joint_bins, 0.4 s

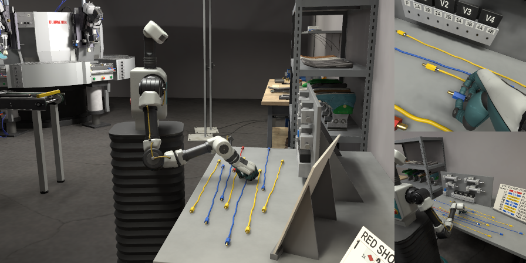R joints -2 24 112 26 -64 32, 459 -288 -5, 11 36 -93, 96 -27 0, 1, tips 18 34 105, 19 57 106, 6 43 67, -9 40 59, -21 40 53. Torso joints 373. Base. Camera 204 -2121 651, 1 97 -22, 100 -2 -1

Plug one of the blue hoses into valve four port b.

129 132 136 129 121 134 0 128 127 128 128 129 129 128 128 126 127 129 127 128 128 127 128 128 128 128
